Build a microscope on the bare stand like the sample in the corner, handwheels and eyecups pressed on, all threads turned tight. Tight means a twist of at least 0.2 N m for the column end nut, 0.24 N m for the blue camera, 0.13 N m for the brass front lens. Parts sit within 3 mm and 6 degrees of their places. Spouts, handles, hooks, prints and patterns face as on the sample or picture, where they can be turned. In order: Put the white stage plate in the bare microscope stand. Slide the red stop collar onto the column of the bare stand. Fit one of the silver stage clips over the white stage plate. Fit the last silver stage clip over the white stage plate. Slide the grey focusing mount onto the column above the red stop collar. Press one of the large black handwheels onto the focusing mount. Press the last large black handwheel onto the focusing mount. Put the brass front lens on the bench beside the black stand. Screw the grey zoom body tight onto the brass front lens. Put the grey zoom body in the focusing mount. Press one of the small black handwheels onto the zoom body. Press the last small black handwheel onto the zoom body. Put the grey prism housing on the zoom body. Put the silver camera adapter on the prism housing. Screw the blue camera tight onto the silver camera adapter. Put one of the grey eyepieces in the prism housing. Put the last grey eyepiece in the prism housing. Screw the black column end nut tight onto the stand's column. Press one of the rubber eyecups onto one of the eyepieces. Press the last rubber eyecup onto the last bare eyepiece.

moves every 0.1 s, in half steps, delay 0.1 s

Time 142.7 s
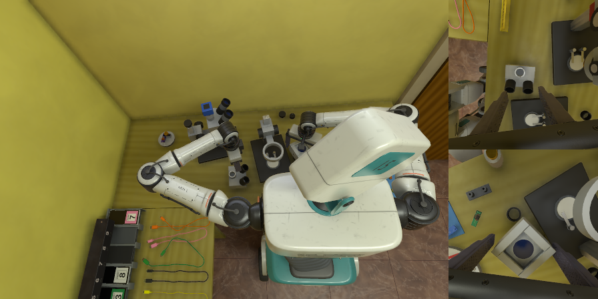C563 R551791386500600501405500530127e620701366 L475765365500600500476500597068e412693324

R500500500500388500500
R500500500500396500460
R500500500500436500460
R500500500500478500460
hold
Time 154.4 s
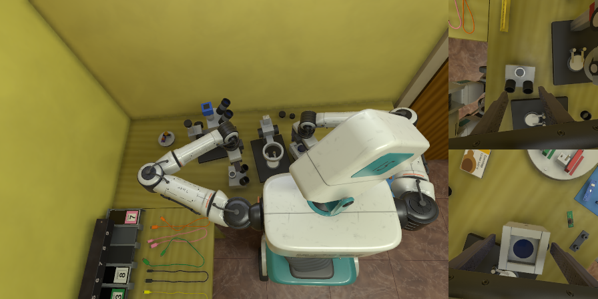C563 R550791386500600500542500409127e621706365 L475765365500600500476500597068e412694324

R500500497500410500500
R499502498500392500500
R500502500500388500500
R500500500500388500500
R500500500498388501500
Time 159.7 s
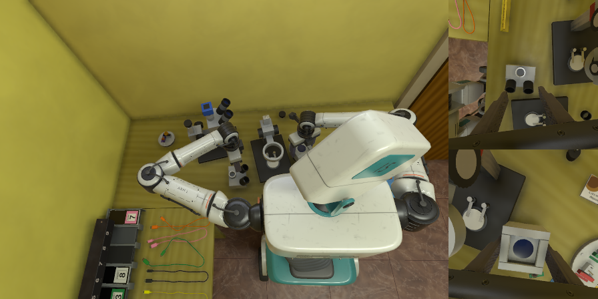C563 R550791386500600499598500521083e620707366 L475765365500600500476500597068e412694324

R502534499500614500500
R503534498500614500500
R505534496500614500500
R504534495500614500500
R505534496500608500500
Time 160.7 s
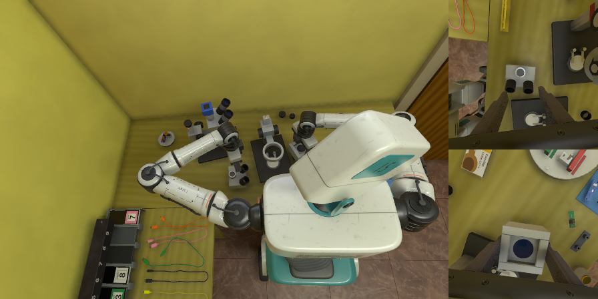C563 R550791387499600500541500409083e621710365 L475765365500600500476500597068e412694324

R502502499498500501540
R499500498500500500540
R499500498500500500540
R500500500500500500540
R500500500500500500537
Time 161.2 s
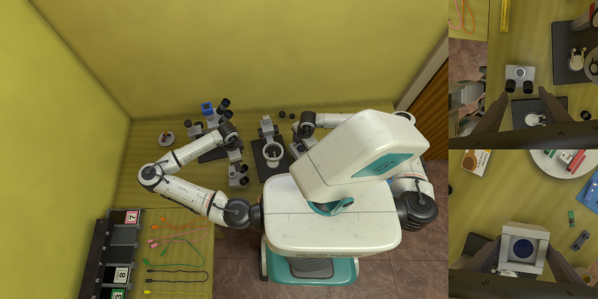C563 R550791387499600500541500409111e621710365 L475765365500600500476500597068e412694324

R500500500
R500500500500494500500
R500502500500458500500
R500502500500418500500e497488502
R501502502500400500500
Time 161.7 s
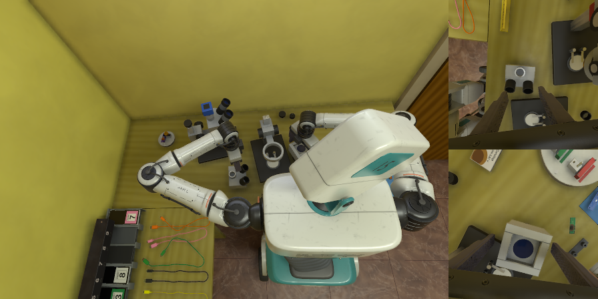C563 R550791387500600499567500426127e621709365 L475765365500600500476500597068e412693324

R501500502500398500500
R500500500500396500500
R500500500500396500500
R500502500500398500500
R500502500500404500460
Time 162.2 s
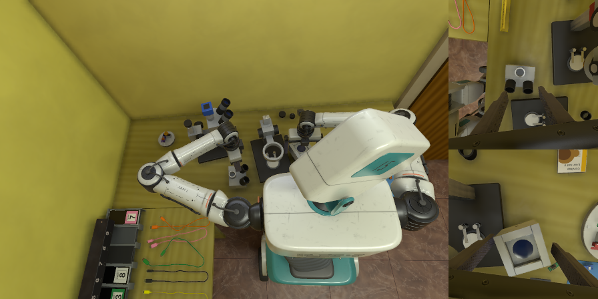C563 R550791387501600499599500515127e620707365 L475765365500600500476500597068e412693324

R500500500500440500460
R500500500500480500460
hold
R500502500500500500460
R500500500500500500460
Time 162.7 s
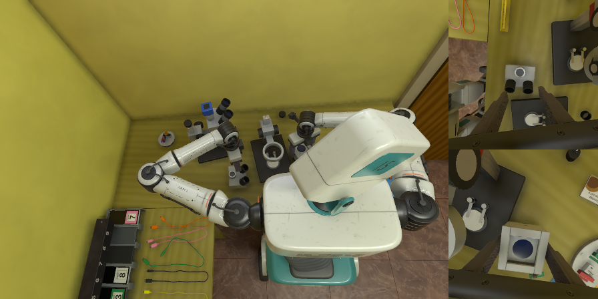C563 R550791387501600500591499541083e620707366 L475765365500600500476500597068e412693324

R500500500500500500490
R500500500500500500490
R500500500500500500490
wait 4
R502518499500546500500
R505532496500592500500
R506534495500606500500
R505536496500608500500e505520496
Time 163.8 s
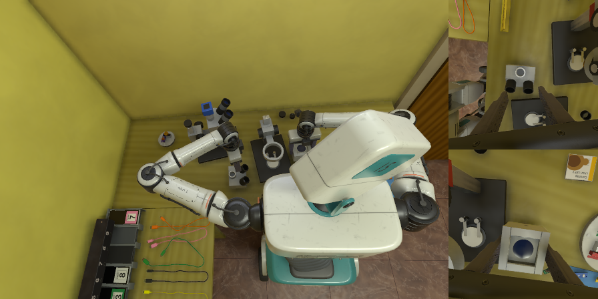C563 R550791387500600500599500489083e620708365 L475765365500600500476499597068e412693324

R505536496500610500500e505518496
R504536495500602500500
R504536495498564501500
R505536496498524501500
hold
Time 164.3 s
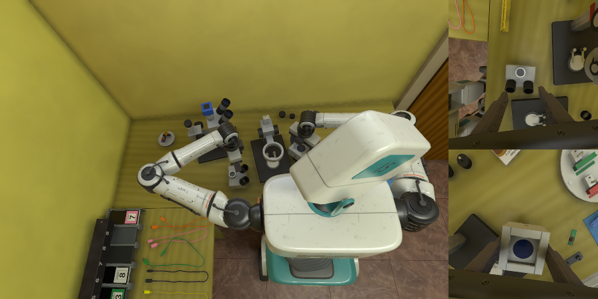C563 R550791387500600500570500429083e621709365 L475765365500600500476500597068e412694324

hold
R505540496500544500500
R505542496500578500500
R505544496498558501500
R505544494498522501500
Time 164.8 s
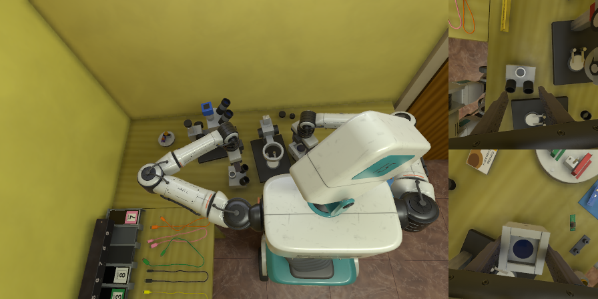C563 R550791387499600500540500409083e621711365 L475765365500600500476499597068e412694324

hold
hold
R502522496
R502502499
R500488500498500501500
R500474500
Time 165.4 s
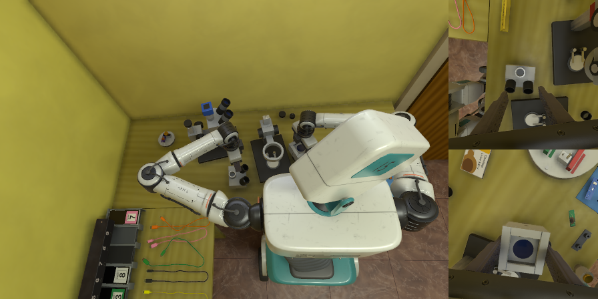C563 R550791387499600500539500408083e621711365 L475766365500600500476500597068e412694324

R498456501
R500448500
R499464498
hold
R498496501
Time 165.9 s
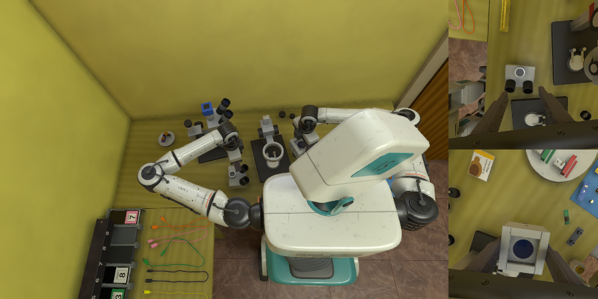C563 R550782387499600499539500408083e622706365 L475765365500600500476500597068e412694324

hold
R497492500 L500502500500502500500
R487472502504502502500 L500502500500514500500
R475446504506504505500 L500500500500528500500
R475416504506506505500 L500500500500542500500
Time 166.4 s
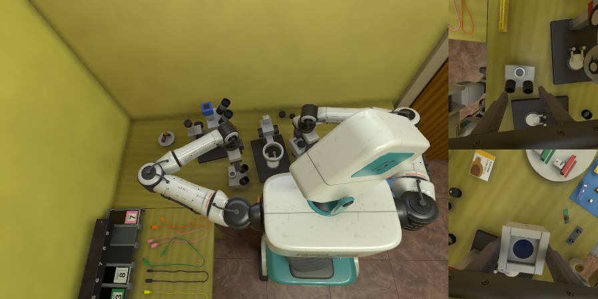C563 R547776388497600502537503407083e621704366 L475765365500600500486500599068e412694324

R480394500504508502500 L499500498500552500500
R471382494503510500500 L500500500500558500500
R455386483499512498500 L500502500500562500500e499496498
R429410475498516497500 L500502500500562500500
R409436471496518498500 L499500498500562500500
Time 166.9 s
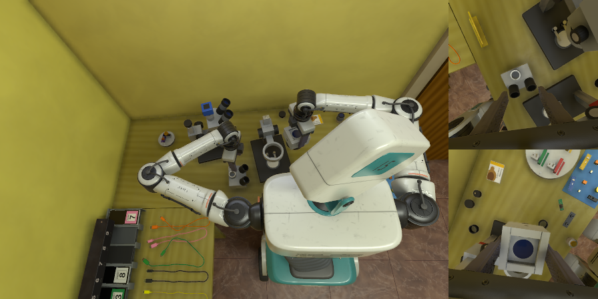C563 R538750385497600503529504404083e610689367 L475766366500600500535500594068e412693324

R405464469497516500500 L499500498500562500500
R415486473499514498500 L500500500500560500500
R442510483500510500500 L502500499500554500500
R470522493 L502500499500546500500
R490518497 L500500500500534500500
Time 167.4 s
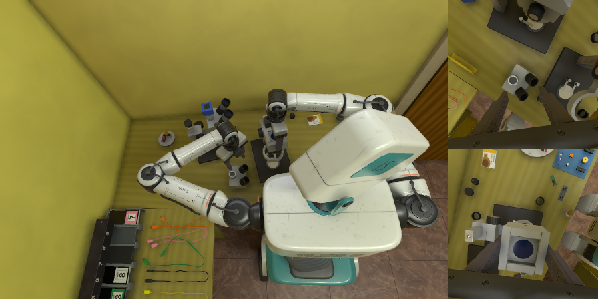C563 R517745379499600501516501401083e591687366 L475766365500600500579500561068e412694324

L500500500498524501500
R500498500 L500500500500514500500
hold
hold
hold
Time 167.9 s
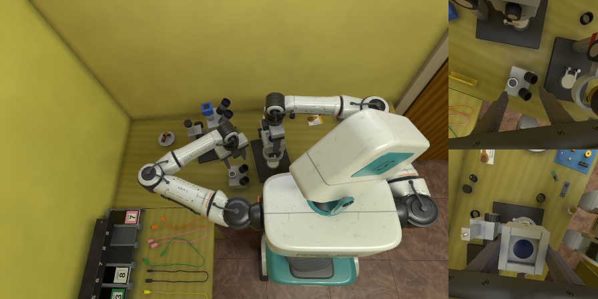C563 R516747379499600501516501401083e591687366 L475765365500600500588500548068e412694324

R502506499
R502516499
R502524499499502498500
R500528500
R500526500
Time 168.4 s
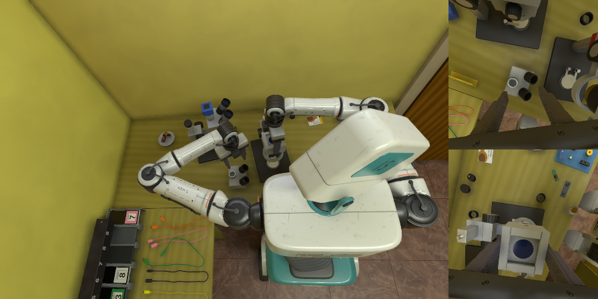C563 R517752379499600501516501401083e591690366 L475765365500600500588500548068e412694324

R500522500
R500514500
R500510500
R500508500
R502506499
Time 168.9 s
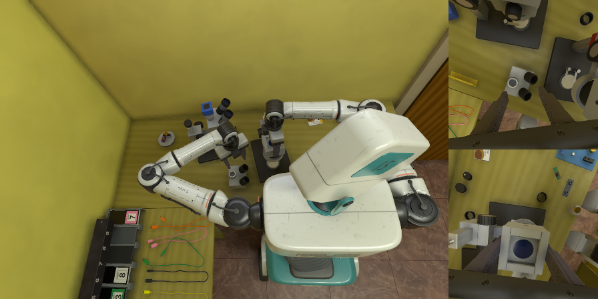C563 R517757379499600501516501401083e591693367 L475765365500600500588500548068e412694324

R502502499
hold
hold
hold
R500508500
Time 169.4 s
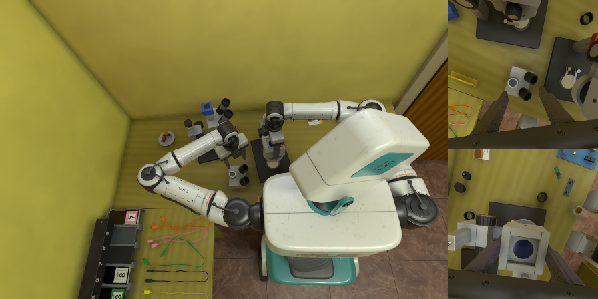C563 R517758379499600501516501401083e592693367 L475765365500600500588500548068e412694324

R500520500
R499524498
R499520498
R500514500
R500508500
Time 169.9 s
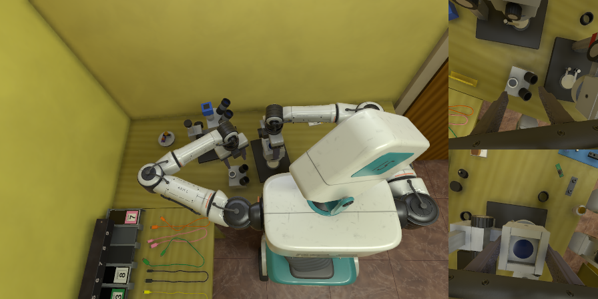C563 R516765379499600501516501401083e591696367 L475765365500600500588500548068e412694324

R500502500
R502502499
hold
hold
R502504499500500500512
R500502500
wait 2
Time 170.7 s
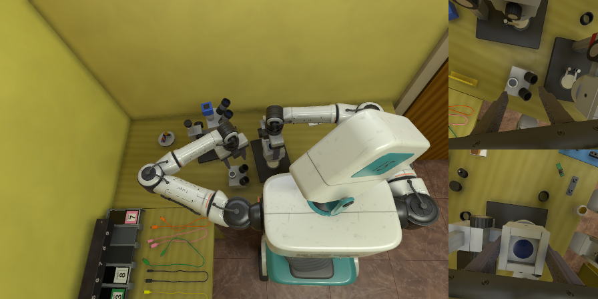C563 R517765379499600501516501401085e591696367 L475765365500600500588500548068e412694324

hold
L500500500
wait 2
R500472500 L508492527503502500460e509490518
R503442498 L517484557506504501460e520482540
R519424496 L526478585507506500460e533480558
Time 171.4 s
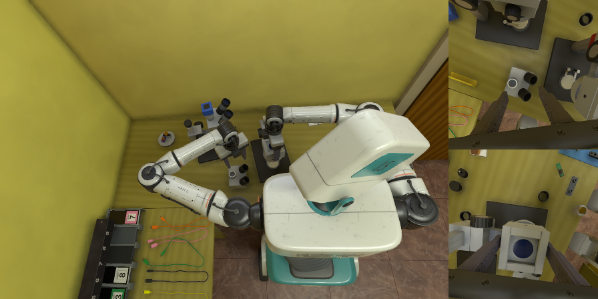C563 R516761379499600501516502401095e592693367 L476764369500600502588499547068e414692328

R541422495499502498500 L533474605510508500460
R576446488 L539474616513512500500
R608478484 L543476618513514500500
R621494482497500500500 L547482620511514502500
R623498481 L549492623512514503500
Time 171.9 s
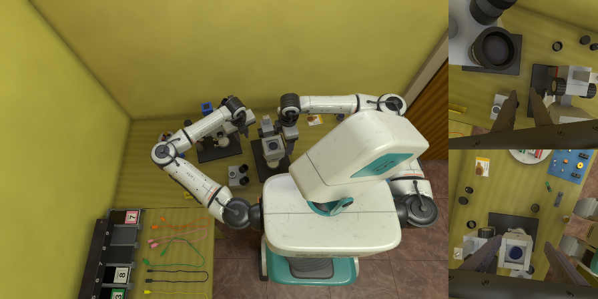C563 R536747376499600502515502401095e614687367 L486758399501599510592496538028e429689347

R622500479 L546506623515516504500e574496562
R622502479 L547520620517518502500
R622504479 L557532610520518503500
R620506478 L572544596521518504500
R622504476 L587550580524518505500
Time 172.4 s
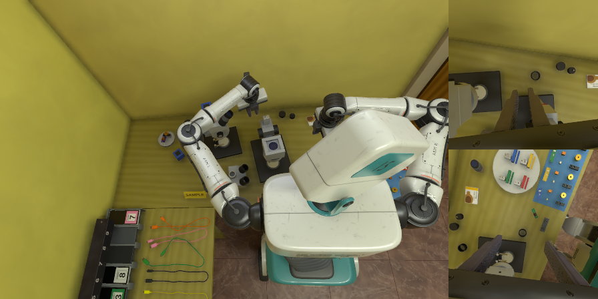C563 R569747371499600501515501401095e646690355 L501763430500597523597494523022e450692363

R623504478 L598552564524518505500
R619504479e593508411 L605554551521516504500
R614504480e580506406 L611554539519514506500
R604504482e563508411 L611556529519514506500
R588502484498498497500e548510424 L607558520519514506500
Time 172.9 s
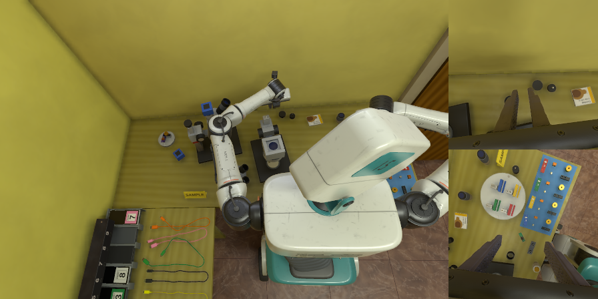C563 R601748365499600501515501401095e670693330 L529777445500592540600497507022e476701370

R566500488e533502441 L592556514515510504500
R548502491499500498500e519506458 L573558508511508502500
R525500496e510504477 L545554504508506501500
R507500500 L521544502
L507528500
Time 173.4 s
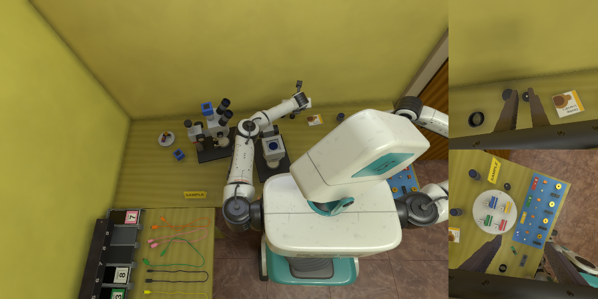C563 R615748362500600500516500401095e675694320 L548791448500587549600500499022e493711368

hold
hold
hold
R500500500 L498516501
L498530501
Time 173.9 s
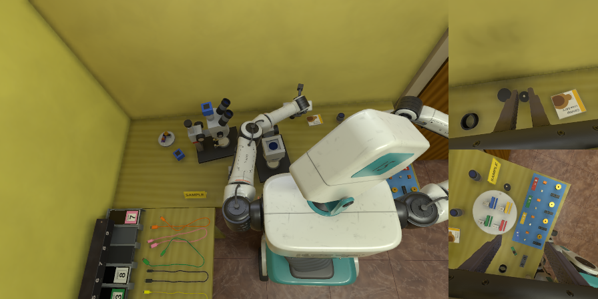C563 R615748362500600500516499401095e675694320 L548795448501587550600500499022e494712368

L500538500
L500534500503500500500
L500528500
L500520500
L500510500
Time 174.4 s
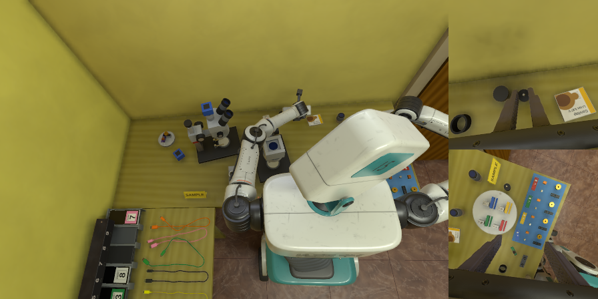C563 R615748362500600500516499401095e675694320 L548803448501586551600500499022e497717366

hold
hold
L500500500500500500478
hold
hold
hold
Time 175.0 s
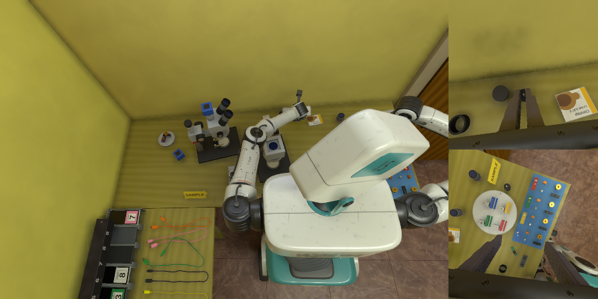C563 R615748362500600499516499401095e675694320 L548803448500586551600500499005e497718366

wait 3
L500496500
L500490500
L500478500
L500470500
L500466500
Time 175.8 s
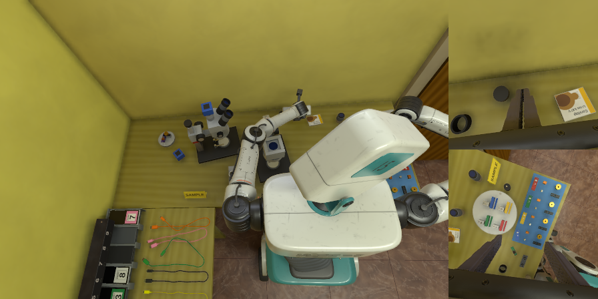C563 R615748362500600499516499401095e675694320 L548800448500586551600500499005e495715367

L500468500
L498480501
L500494500
hold
hold
R494490502502488506460 L504478482494500492500
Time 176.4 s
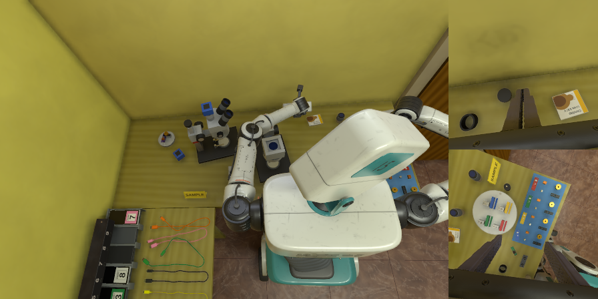C563 R615748362500600499516499401095e675694320 L548795448500586551600500499005e494712368

R485482504504474512460 L508454464489502486500
R476472505506462515460 L511430447483502478500
R472466506509454518465 L517418432477500472500
R469462505511450522500 L517406425476500471500
R469462505514448522500 L519402421475500469500
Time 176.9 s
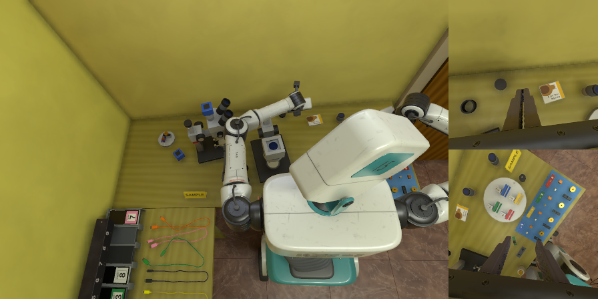C563 R609741364487599503545509411055e677693317 L551779435517591539598482500005e475702370

R468460507517446522500 L520398420473500468500
R469458508518446521500 L520398420472502469500
R470458507521448522500 L519398418472502469500
R469458505526450521500 L519396418471502467500
R471458504527450520500 L519396418471502467500
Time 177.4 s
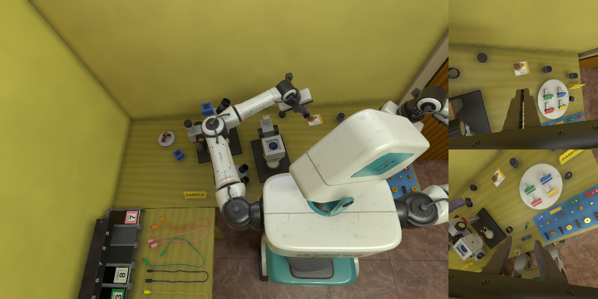C563 R601730365464593508578535447049e678694313 L556751414544588517589454507005e459696366

R471456504529450519500 L519396418472502469500
R474456505532452519500 L520394420472502469500
R475454504533454521500 L519392421470502470500
R474452502534456519500 L517394420470502470500
R472450503538456517500 L518398424473502470500e477496490
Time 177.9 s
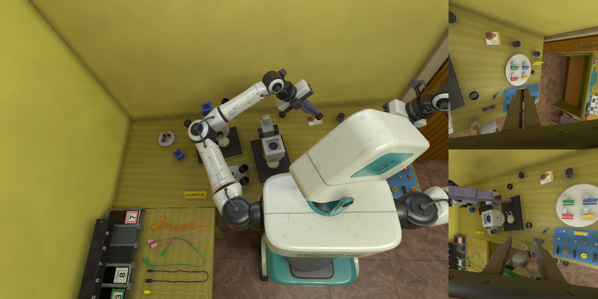C563 R593717366443581512582558499049e679694309 L561722392568573495573434521005e451695363

R471450504540458517500 L515408434475502474500e484492492
R471448504542460519500e502496486 L514420445479502478500
R469446505543464518500 L512438456482502483500
R468444507545466517500 L509456468488502487500
R466452508541470515500 L505478484
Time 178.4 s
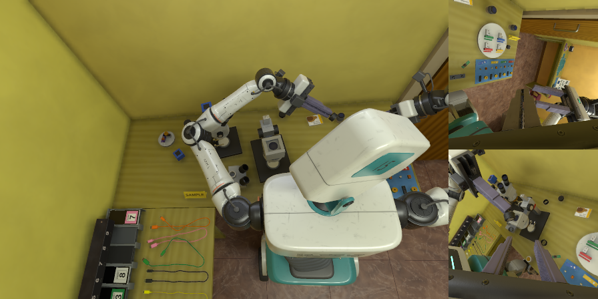C563 R585703367426565516563559551049e680694307 L565700376581556481559426534005e448694362

R464460509534476512500
R463478507524484509500
R466494508515492506500
R479500506
R493502500501498502500
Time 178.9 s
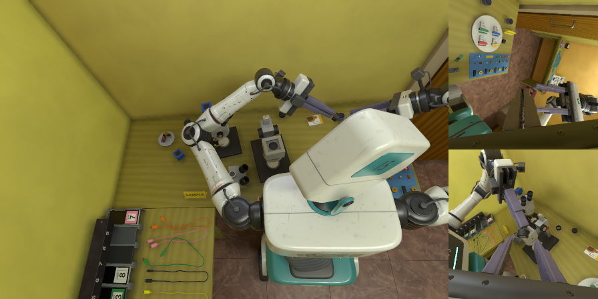C563 R576696370418554518548549573049e679695311 L566698375582554480557426535005e448694362

hold
hold
R492506503
R482512506
R475518506
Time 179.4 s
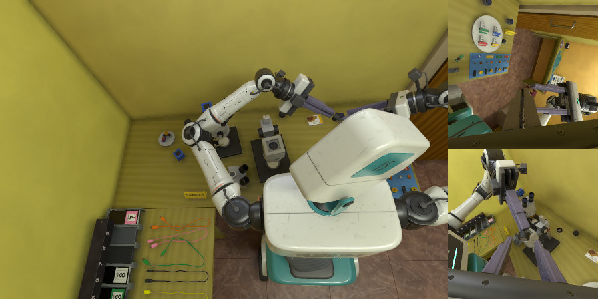C563 R574697370417554517547549574049e678695312 L566698375582554480557426535005e448694362

R470518507
R476514505
R484510502
R493506500
R498502501
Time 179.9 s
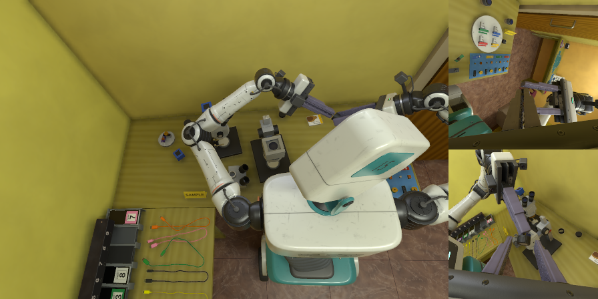C563 R568701371417554517547549574049e677696316 L566698375582554480557426535005e448694362

hold
R500500500503500500460
R500500500503500500460
R500500500500500500460
R500500500500500500460
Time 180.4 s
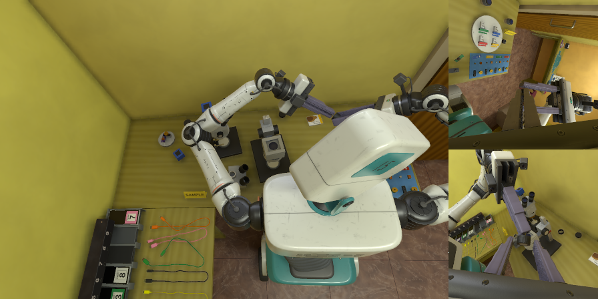C563 R568701371417553518547548574029e677696316 L566698375582554480557426535005e448694362

R500500500500500500471
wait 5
L500500500500500500516
hold
hold
hold
hold
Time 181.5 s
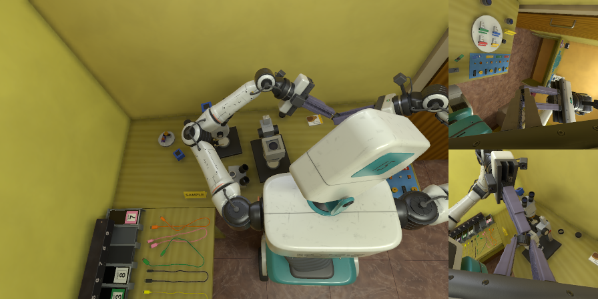C563 R568701371417553518547548574027e677696316 L566698375582554480557426535021e448694362

hold
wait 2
R510518487502496496500 L480494517
R516540478507492492500 L457492532497498502500
R491570492514482485500 L433518530489490508500
R460596510519472478500 L417548519481480514480
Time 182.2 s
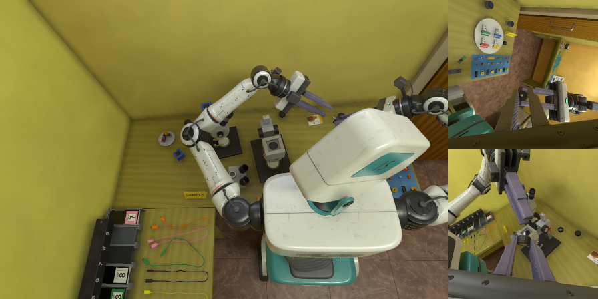C563 R569709369419557515544541580027e678697314 L557699380581556481558429539021e444694359

R441606521522466476500e464520586 L409574508474472519500
R436606525525464476500e454522592 L410588497471466521500
R438606527523464478500e444524592 L413590490470462523500
R436606528522464479500 L412590488470462523500
R436606528520462480500 L409590488470460520500
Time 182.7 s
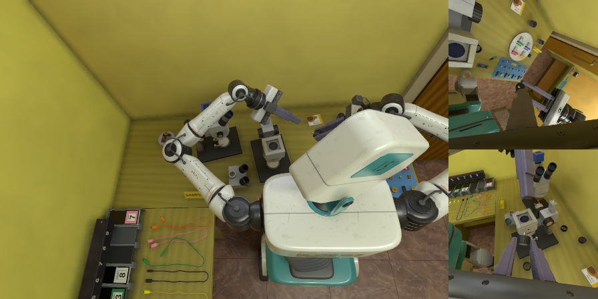C563 R554736375429570503522518596027e664704339 L535719380575565489552452570000e425698343

R438602527518460481500 L406588488470458520500
R444590525516464485500 L406584488472456519500
R451578521513470488500 L406582488473454518500
R465560516510476490500 L409580488472452516500
R474542512508484494500 L418580491474452515500
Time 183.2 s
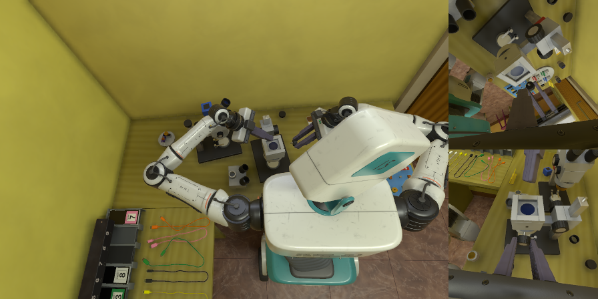C563 R538761381441580492489502599027e644712354 L509743377566576500521482596000e411700322

R488520507505492496500 L444580495478456511500
R497506502502498499500 L470576500484462509500
L491564502488470507500
L502548503491480504500
L504526502497490502500
